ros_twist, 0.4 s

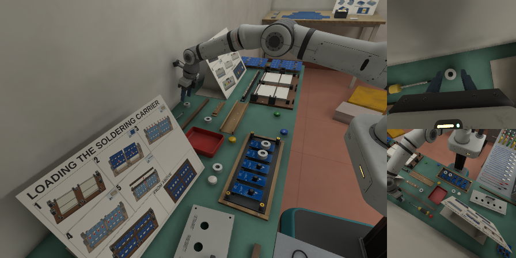R 832 -252 855, 27 -6 -96, -21 -98 0, 46. Base. Camera 451 613 1370, 30 -73 -61, -94 -33 -6

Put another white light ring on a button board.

twist: {linear: {x: -0.007, y: 0.010, z: -0.029}, angular: {x: 0.00, y: 0.00, z: 0.00}}
gripper: {position: 0.046}
cmd_vel: {linear: {x: 0.000, y: 0.000}, angular: {z: 0.000}}
